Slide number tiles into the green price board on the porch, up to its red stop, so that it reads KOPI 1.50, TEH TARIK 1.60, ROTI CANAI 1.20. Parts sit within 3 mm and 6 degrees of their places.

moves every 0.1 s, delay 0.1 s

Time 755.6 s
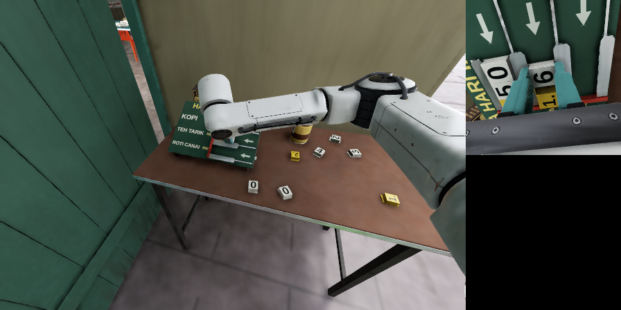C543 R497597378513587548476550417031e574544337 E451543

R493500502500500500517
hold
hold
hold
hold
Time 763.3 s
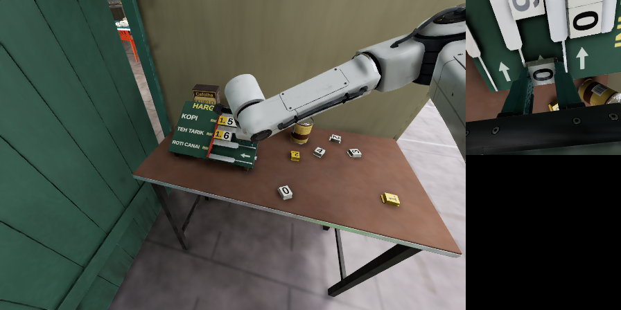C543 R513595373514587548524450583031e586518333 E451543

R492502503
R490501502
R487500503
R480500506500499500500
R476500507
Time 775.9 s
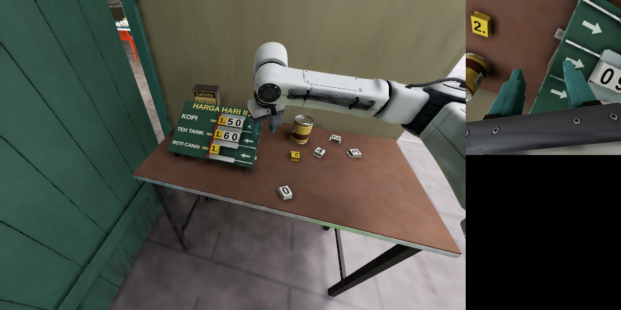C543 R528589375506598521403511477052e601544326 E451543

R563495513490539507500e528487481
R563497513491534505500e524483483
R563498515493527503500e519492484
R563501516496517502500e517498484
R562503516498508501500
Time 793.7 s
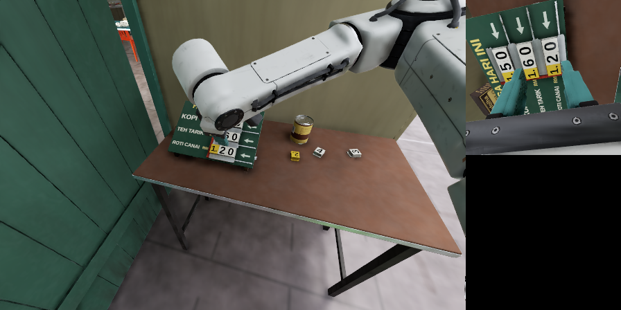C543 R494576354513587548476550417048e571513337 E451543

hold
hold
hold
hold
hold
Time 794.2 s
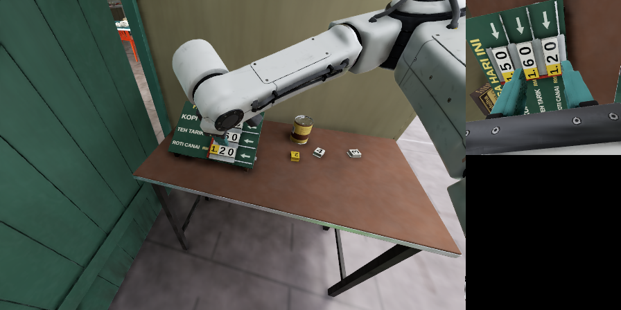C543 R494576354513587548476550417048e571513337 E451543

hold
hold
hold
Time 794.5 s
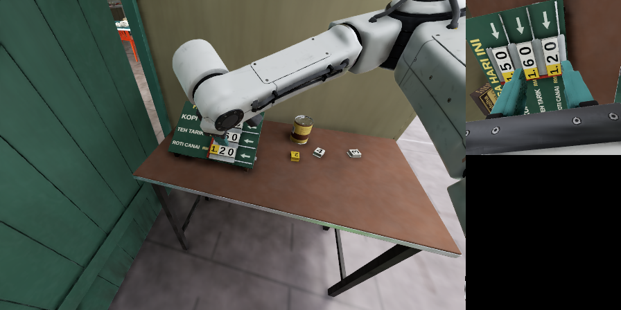C543 R494576354513587548476550417048e571513337 E451543

hold
hold
R500499500
done
